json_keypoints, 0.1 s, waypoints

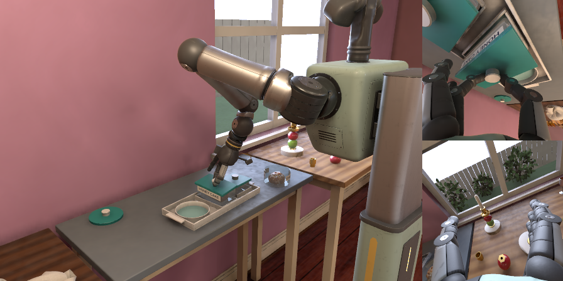R 317 -521 274, 100 -4 -7, -6 -95 -30, 126, tips 0 -75 145, 23 74 147, 0 74 147, -23 74 147. L 429 240 100, 31 27 -91, -77 63 -8, 22, tips 0 21 144, 23 -77 145, 0 -19 145, -23 -78 145. Base. Camera -482 1011 631, 74 -61 -30, -64 -77 -1
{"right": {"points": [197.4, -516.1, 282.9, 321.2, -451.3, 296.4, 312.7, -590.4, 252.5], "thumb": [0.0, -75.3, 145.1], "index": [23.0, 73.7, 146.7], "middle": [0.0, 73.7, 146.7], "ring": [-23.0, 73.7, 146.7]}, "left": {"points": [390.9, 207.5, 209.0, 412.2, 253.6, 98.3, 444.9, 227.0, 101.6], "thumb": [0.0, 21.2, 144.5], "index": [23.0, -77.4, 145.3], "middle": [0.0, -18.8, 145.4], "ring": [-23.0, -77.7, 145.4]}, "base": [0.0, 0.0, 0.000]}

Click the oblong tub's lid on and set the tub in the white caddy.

{"right": {"points": [197.1, -517.8, 282.2, 320.5, -451.9, 295.7, 313.0, -591.2, 252.0], "index": [23.0, 73.6, 146.8], "middle": [0.0, 73.6, 146.8], "ring": [-23.0, 73.6, 146.8]}, "left": {"points": [394.1, 203.5, 197.6, 420.4, 247.0, 88.0, 441.1, 229.7, 89.4], "thumb": [0.0, 4.2, 137.5], "index": [23.0, -77.4, 145.4], "middle": [0.0, 7.2, 134.4], "ring": [-23.0, -76.9, 145.6]}, "base": [0.1, 0.6, 0.000]}
